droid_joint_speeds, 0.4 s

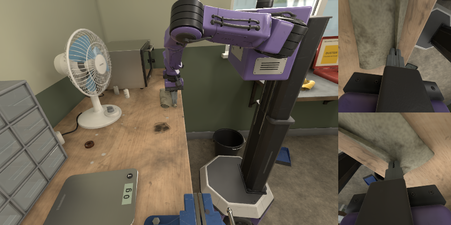R joints 105 33 53 108 -67 -69 29, 450 -122 178, 0 0 -100, 86 -50 0, 2. L joints 105 15 54 104 -64 -66 19, 423 26 177, 0 -1 -100, -99 -17 0, 2. Torso joints 815. Base. Camera 340 810 592, 13 -84 -53, -99 -11 -5

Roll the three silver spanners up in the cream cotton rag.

[0.02, 0.01, -0.02, 0.05, -0.02, 0.01, 0.04, 0.76, 0.02, -0.02, -0.01, 0.03, 0.00, 0.00, 0.04, 0.83, 0.000, 0.000, 0.000, 0.000]
